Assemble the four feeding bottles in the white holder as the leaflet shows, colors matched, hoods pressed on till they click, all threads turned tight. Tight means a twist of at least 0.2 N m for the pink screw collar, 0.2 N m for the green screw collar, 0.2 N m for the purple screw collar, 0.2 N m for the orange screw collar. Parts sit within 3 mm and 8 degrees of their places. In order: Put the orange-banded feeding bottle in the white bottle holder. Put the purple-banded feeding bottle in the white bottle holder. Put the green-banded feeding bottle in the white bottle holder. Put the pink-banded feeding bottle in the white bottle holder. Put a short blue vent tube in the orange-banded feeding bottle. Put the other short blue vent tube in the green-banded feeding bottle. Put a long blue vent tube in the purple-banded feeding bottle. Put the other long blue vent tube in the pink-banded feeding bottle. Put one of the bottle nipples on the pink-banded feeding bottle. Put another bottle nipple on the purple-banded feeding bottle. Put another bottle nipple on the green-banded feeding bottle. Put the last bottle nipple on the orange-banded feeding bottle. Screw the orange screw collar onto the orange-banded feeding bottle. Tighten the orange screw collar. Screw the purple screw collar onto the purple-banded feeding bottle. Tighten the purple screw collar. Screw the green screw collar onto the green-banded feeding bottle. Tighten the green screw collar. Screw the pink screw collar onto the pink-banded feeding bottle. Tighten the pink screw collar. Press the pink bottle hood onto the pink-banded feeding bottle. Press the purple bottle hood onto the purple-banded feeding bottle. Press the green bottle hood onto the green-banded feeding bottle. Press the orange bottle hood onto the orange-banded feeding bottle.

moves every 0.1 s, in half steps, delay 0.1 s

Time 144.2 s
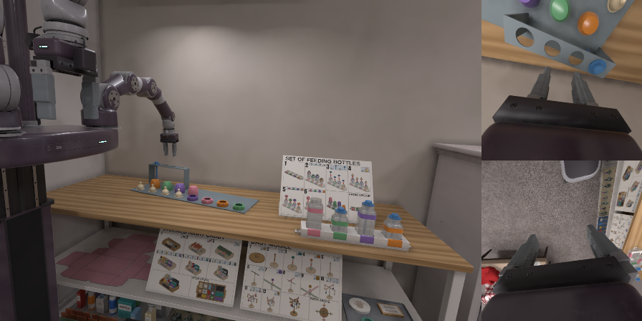C511 R418512375501600500518500598094e366421397 L400572635503599513402500520042e389480568

B460501499
B466500500
B473500500
B481501500
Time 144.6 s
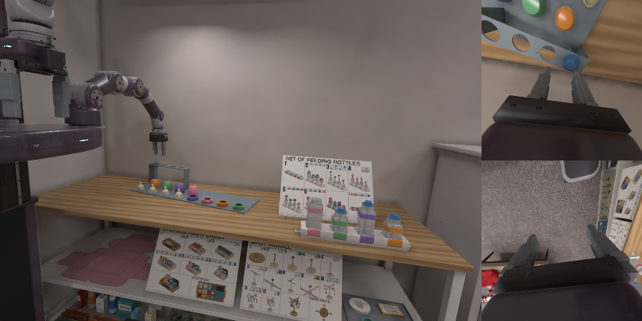C511 R404512378501600500518500598094e349421400 L386572638503599513402500520042e372480571

B488501500
hold
hold
hold
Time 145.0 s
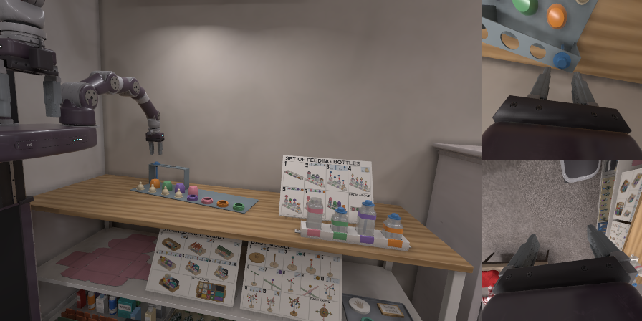C511 R398512379501600500518500598094e343421401 L380572639503599513402500520042e366480573

hold
hold
hold
hold
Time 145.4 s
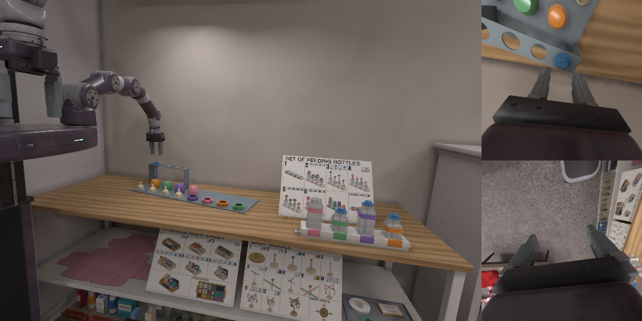C511 R399512379501600500518500598094e343421401 L380572639503599513402500520042e366480573

hold
hold
hold
hold
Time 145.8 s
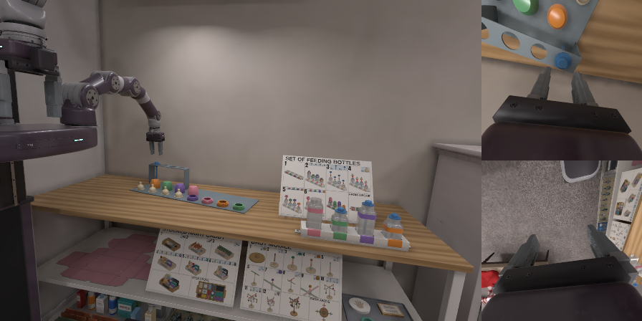C511 R399512379501600500518500598094e343421401 L380572639503599513402500520042e366480573

L500496496
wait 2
L501498497
hold
L499500498
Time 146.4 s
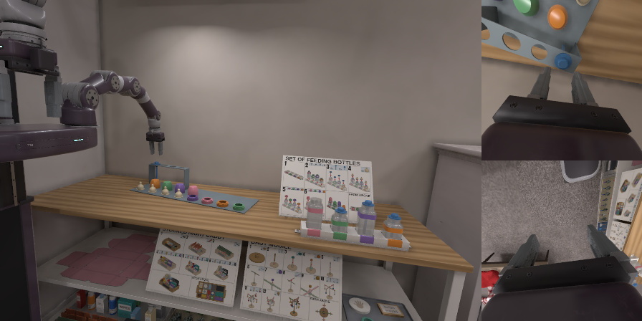C511 R399512379501600500518500598094e343421401 L381571638503599513402500520042e367479572

L498514501
L499530503500498500500
L499540503
L501540502
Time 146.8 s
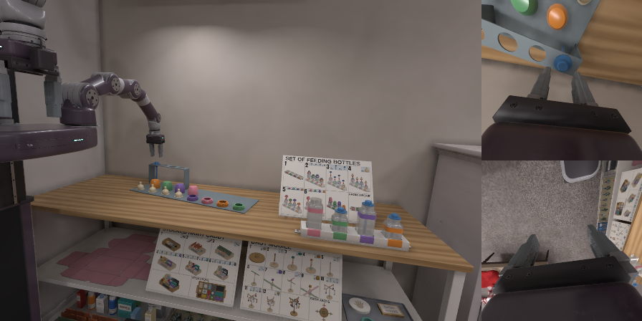C511 R399512379501600500518500598094e343421401 L380576639503599513402500519042e367482573

L499536498
L499528498
L499520498
L499514498
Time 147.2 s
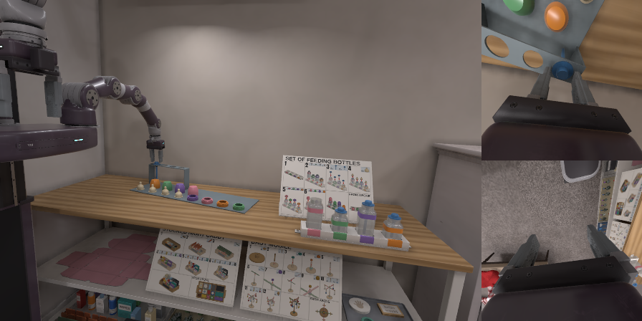C511 R399512379501600500518500598094e343421401 L380583639503599513402500519042e367489574

hold
hold
hold
L501498497502500499479
hold
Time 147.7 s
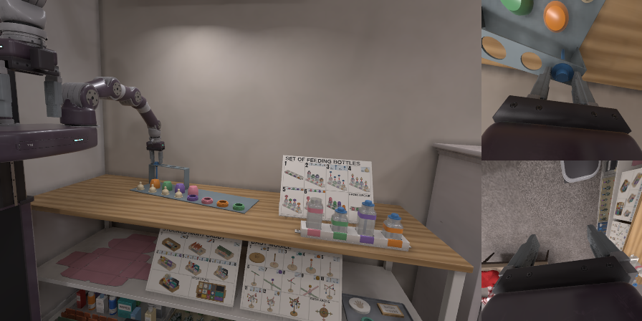C511 R399512379501600500518500598094e343421401 L380585639503599513402500519042e367491574

hold
hold
L499492498
L499464498500500500497
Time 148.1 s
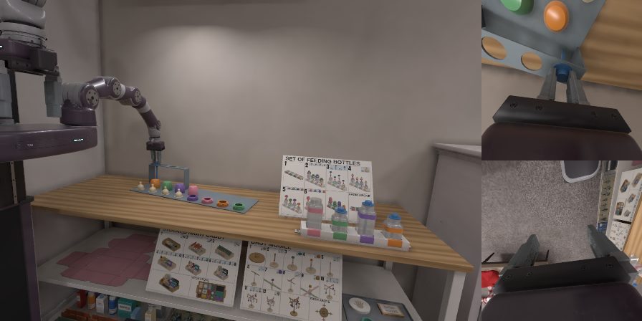C511 R399512379501600500518500598094e343421401 L381585639503599514402500519024e367490574

L499430498
L501402497
L500390496
L501388494
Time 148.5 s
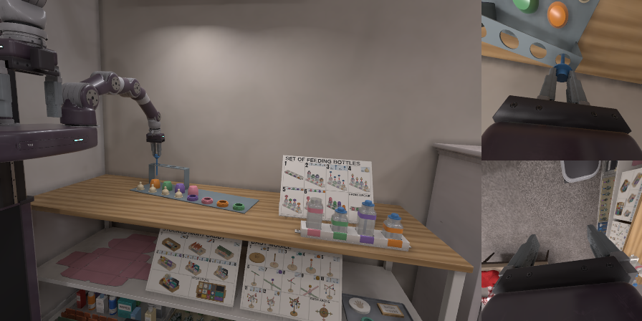C511 R399512379501600500518500598094e343421401 L381570640503599514402500520023e366481573

L504392491
L519402474498500501500
L536414452
L552428429
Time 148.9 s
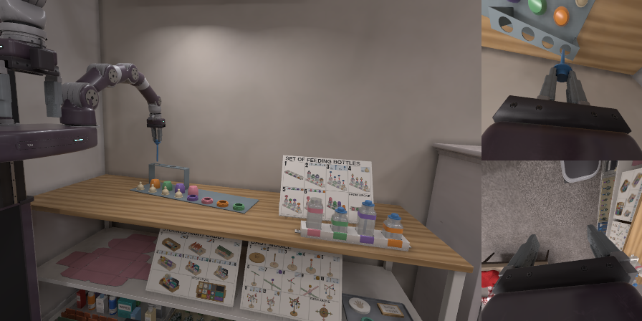C511 R399512379501600500518500598094e343421401 L383549636503599514402500520023e367465568

L561440417497500499500
L564452410496500500500
L566460409
L566470406
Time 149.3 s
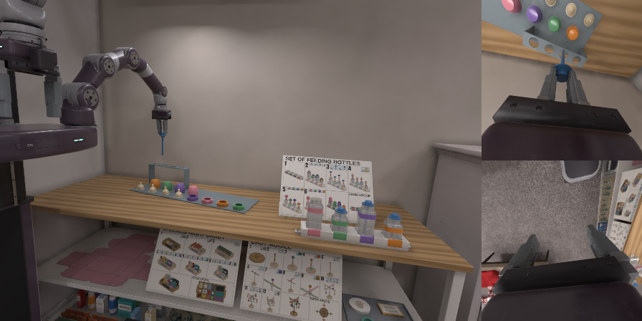C511 R399512379501600500518500598094e343421401 L396537620503599513402500519023e372450556

L568474405496500498500
L568478405
L570480404
L570484404
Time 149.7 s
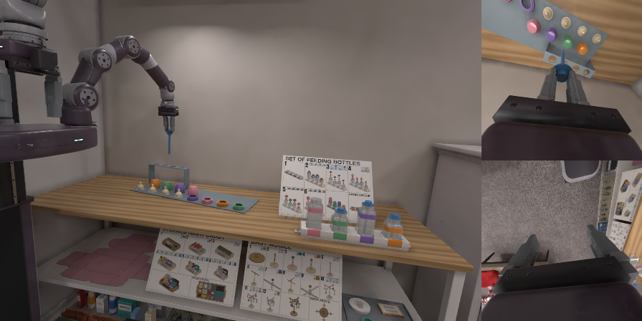C511 R399512379501600500518500598094e343421401 L411532601503599513402501519023e377441544

L570486404496500498500
L570488404
L570492404
L568494402497502502500
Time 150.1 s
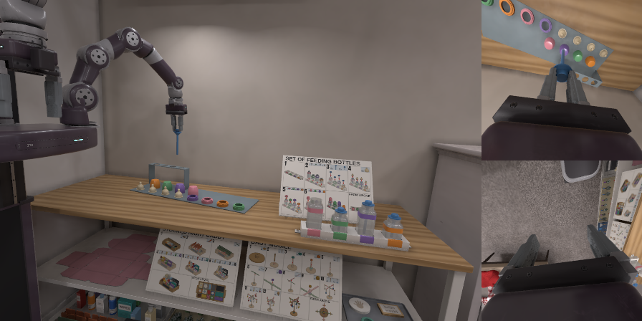C511 R399512379501600500518500598094e343421401 L426530581504599512402502519023e382437533

L568496402
L568498405499500503500
L568502405
L568504405499500503500
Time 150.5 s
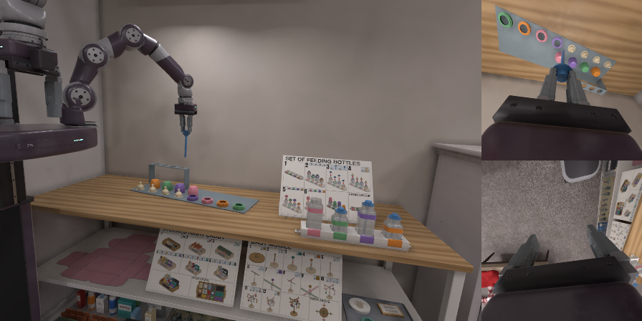C511 R399512379501600500518500598094e343421401 L441530562502599512402499519023e389436524

L568506405500500500500
L568508405
L571510406
L569514407
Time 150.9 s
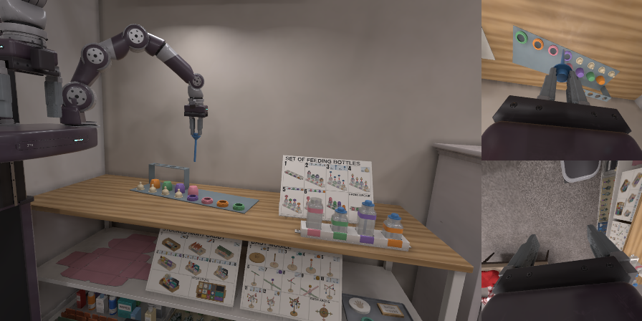C511 R399512379501600500518500598094e343421401 L456531543501599512402498519023e398439516

L569518407501500497500
L566524406
L566530409
L559540418
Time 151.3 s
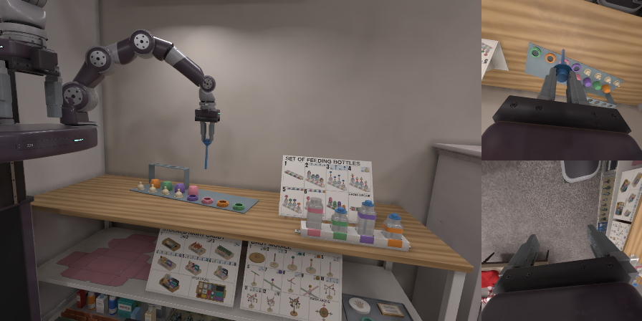C511 R399512379501600500518500598094e343421401 L469535526501599513402499519023e408446508

L551548430500502496500
L534548453
L518540472
L505524490
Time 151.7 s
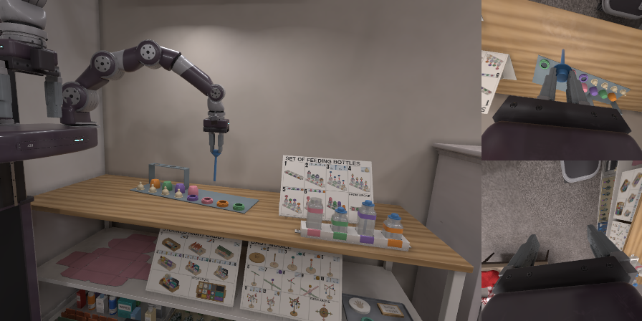C511 R399512378501600500518500598094e343421401 L480545512502599513402500520023e417456502

L500508496
hold
hold
hold
hold
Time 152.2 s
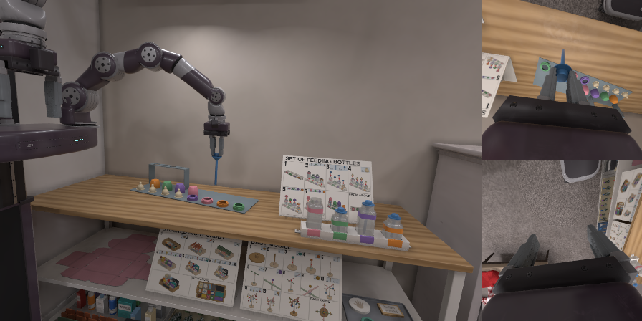C511 R399512378501600500518500598094e343421401 L481548511503599513402500520023e418458501

L497498502
hold
L497498502
hold
hold
